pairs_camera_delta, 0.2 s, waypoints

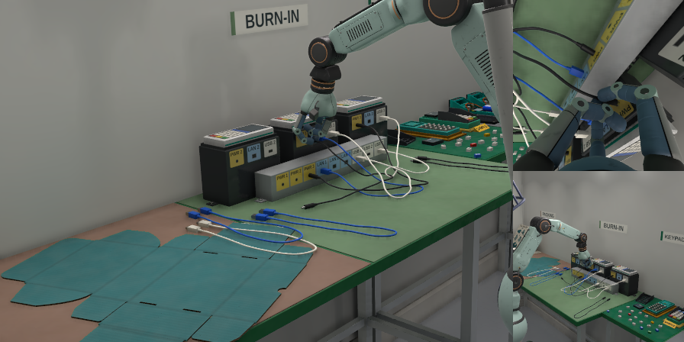R 146 -69 1788, -11 89 44, -72 -38 59, 15, tips 0 28 101, 9 2 130, -8 2 130. Base. Camera 1338, -6 -96 -27

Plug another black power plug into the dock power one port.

position x=-3 y=-1 z=+5 grip=-15 thumb thumb_x=+0 thumb_y=+0 thumb_z=+0 index index_x=-8 index_y=-1 index_z=-5 middle middle_x=+8 middle_y=+0 middle_z=-5 | base forward=+0 left=+0 turn_left=+0.0
